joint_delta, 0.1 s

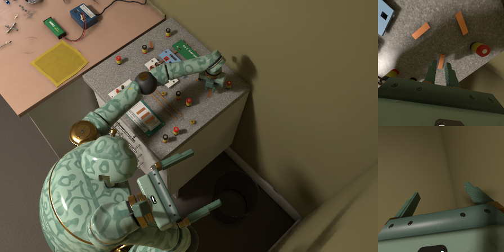R joints 169 10 -17 70 99 -165 -90, 349 -234 745, 99 3 10, 3 -100 -2, 110. L joints 113 28 -82 41 -137 120 19, 722 327 39, 1 1 -100, 74 -68 0, 21. Torso joints 123. Base. Camera 187 -447 1508, 22 39 -89, 90 -43 4

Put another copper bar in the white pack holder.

L477505510515500480532500 B500500500
